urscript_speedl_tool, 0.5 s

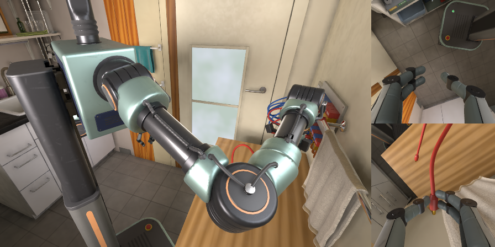R 292 425 429, 0 100 0, 81 0 59, 9, tips 0 -13 144, 12 12 146, -12 14 146. L -253 687 939, 0 100 0, -75 0 -66, 29, tips 0 24 146, 12 -23 147, -12 -23 146. Base. Camera 1523, -1 51 86, 100 2 0

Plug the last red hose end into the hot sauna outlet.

speedl(in_tool([0.000, 0.000, 0.000, 0.00, 0.00, 0.00]), a=5) # right
rq_move(255) # right
set_thumb([0.000, 0.000, 0.000]) # right
set_index([0.000, 0.000, 0.000]) # right
set_middle([0.000, 0.000, 0.000]) # right
speedl(in_tool([0.000, 0.000, 0.000, 0.00, 0.00, 0.00]), a=5) # left
rq_move(196) # left
set_thumb([0.000, 0.000, 0.000]) # left
set_index([0.000, 0.000, 0.000]) # left
set_middle([0.000, 0.000, 0.000]) # left
set_base([0.000, 0.000, 0.000])
